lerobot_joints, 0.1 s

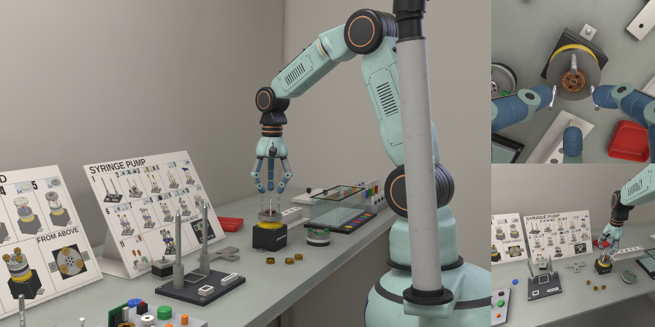R joints 14 8 109 2 56 -14, 410 -99 1078, 0 -1 -100, 100 0 0, 39, tips 0 -28 147, 24 14 147, -24 14 147. Torso joints 290. Base. Camera -259 1156 1340, 51 -85 -13, -86 -52 1
{"j1.pos": 13.5, "j2.pos": 8.0, "j3.pos": 108.9, "j4.pos": 1.5, "j5.pos": 56.1, "j6.pos": -14.4, "grip.pos": 28, "thumb_x.pos": 0.0, "thumb_y.pos": -28.1, "thumb_z.pos": 146.7, "index_x.pos": 23.7, "index_y.pos": 13.8, "index_z.pos": 146.8, "middle_x.pos": -24.0, "middle_y.pos": 13.7, "middle_z.pos": 146.6, "t1.pos": 289.7, "forward.pos": 0.0, "left.pos": 0.0, "turn_left.pos": 0.0}

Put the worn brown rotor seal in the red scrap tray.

{"j1.pos": 13.5, "j2.pos": 8.8, "j3.pos": 109.7, "j4.pos": 1.6, "j5.pos": 54.6, "j6.pos": -14.5, "grip.pos": 28, "thumb_x.pos": 0.0, "thumb_y.pos": -28.3, "thumb_z.pos": 146.7, "index_x.pos": 24.0, "index_y.pos": 14.2, "index_z.pos": 146.9, "middle_x.pos": -24.3, "middle_y.pos": 13.5, "middle_z.pos": 146.9, "t1.pos": 289.7, "forward.pos": -0.1, "left.pos": 0.1, "turn_left.pos": 0.0}
